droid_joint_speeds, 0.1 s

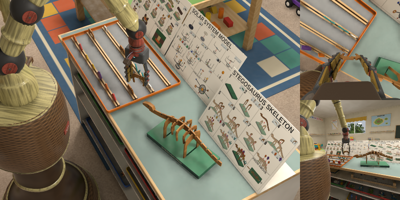R joints -29 30 5 118 1 27 -44, 470 245 138, -1 0 -100, 95 -31 -1, 66. Torso joints 246. Camera 743 -1068 1466, -11 67 -74, 99 16 -1

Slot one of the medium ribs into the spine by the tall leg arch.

[0.39, 0.05, -0.09, -0.22, 0.02, 0.32, -1.12, 0.57, 0.000]
